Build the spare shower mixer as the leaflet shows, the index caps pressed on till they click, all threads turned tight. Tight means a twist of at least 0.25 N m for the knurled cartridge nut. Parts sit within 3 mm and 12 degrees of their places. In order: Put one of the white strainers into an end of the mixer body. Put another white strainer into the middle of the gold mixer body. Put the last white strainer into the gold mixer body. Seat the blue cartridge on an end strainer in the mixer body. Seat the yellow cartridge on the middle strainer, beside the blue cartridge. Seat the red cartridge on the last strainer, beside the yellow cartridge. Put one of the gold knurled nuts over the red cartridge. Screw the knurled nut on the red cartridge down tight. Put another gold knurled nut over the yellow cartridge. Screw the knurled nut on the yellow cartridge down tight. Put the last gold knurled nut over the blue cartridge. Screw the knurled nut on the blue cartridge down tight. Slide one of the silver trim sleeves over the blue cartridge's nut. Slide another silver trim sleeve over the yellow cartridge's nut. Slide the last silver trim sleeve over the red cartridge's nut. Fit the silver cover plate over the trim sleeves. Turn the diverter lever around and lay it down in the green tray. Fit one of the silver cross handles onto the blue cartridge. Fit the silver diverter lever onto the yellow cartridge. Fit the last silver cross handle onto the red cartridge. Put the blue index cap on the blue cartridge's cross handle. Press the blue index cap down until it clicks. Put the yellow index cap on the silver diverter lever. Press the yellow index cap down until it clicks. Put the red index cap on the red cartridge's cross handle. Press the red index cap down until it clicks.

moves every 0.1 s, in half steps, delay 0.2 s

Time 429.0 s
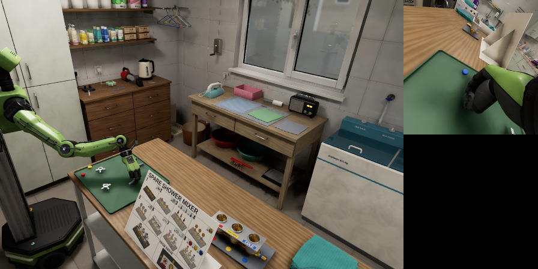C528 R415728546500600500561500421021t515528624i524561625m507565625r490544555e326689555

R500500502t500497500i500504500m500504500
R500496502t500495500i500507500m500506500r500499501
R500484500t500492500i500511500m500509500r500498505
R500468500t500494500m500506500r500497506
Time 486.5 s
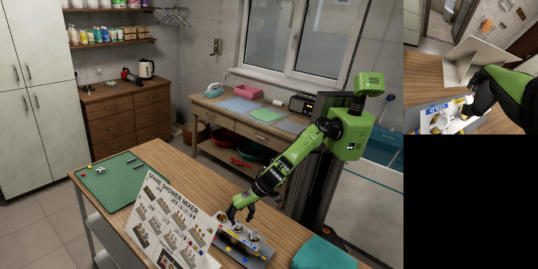C528 R545692440500600500401500489042t515518624i524575625m506575625r490540566e598673505

B502500517
B504500529
R504500496500500500500 B507500540
R506500496 B509500549
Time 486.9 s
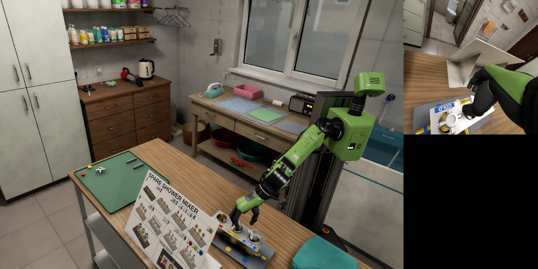C528 R550692434500600500401500485042t515518624i524575625m506575625r490540566e600673502

B510500556
B510501563
R502498500 B511501569
B512501574
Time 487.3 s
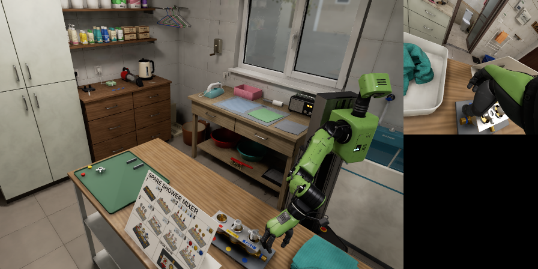C528 R577692407500600500405500469042t515518624i524575625m506575625r490540566e614673484

B512501575
B512501575
B511501573
B510501569
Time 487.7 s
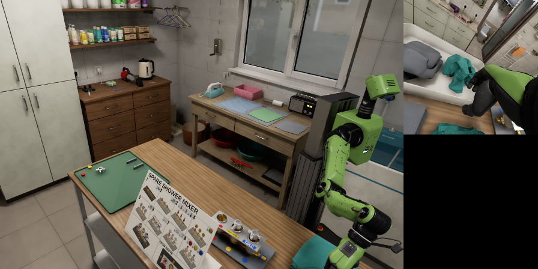C528 R621692378500600500414500448042t515518624i524575625m506575625r490540566e638673462

B509501563
B509501555
B507501546
B505501535
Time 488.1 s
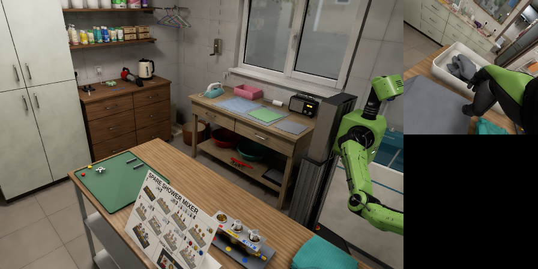C528 R663692361500600500426500432042t515518624i524575625m506575625r490540566e665673447

R496498500 B503501524
R496498500 B501501512
R496498500 B498501505
B494501503
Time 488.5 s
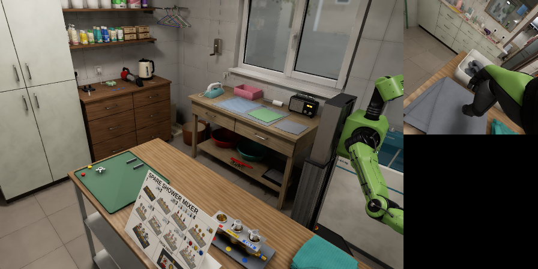C528 R683692357500600500433500426042t515518624i524575625m506575625r490540566e679673441

B489501503
B484501504
B480500506
B476500508
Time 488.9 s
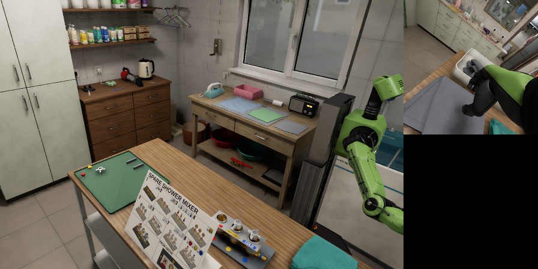C528 R678692359500600500432500427042t515518624i524575625m506575625r490540566e677673442

B472500508
B468500509
B463499510
B459499509
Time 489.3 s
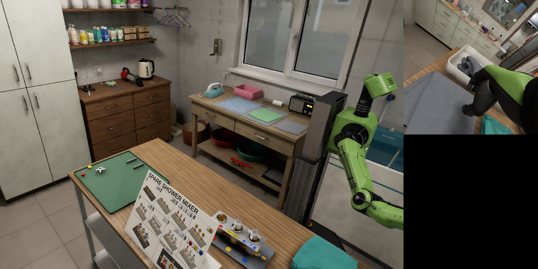C528 R670692367500600500432500427042t515518624i524575625m506575625r490540566e669673450

B455499508
B452499506
B449499506
B445498505
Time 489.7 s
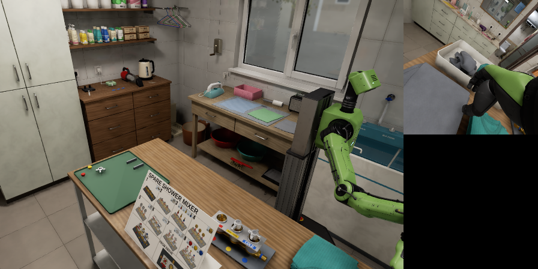C528 R658692380500600500432500427042t515518624i524575625m506575625r490540566e657673462

B441498505
B438498503
B437498500
B434498499
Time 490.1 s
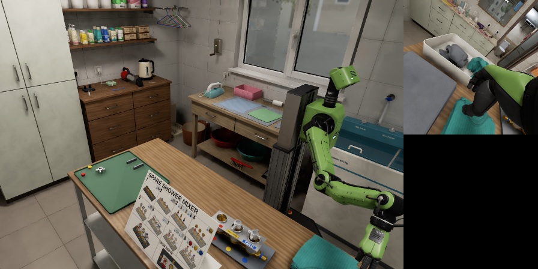C528 R643692396500600500433500426042t515518624i524575625m506575625r490540566e642673478

R500500500 B432499498
B429499498
B429499498
B427499498
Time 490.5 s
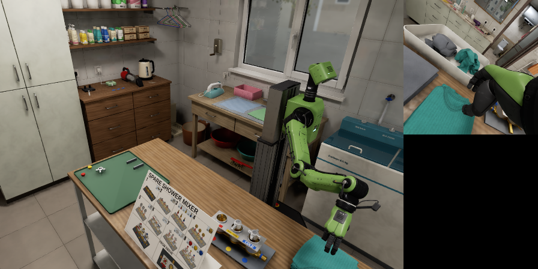C528 R622692416500600500433500426042t515518624i524575625m506575625r490540566e622673498

B426499497
B425499497
B424499498
B424500498
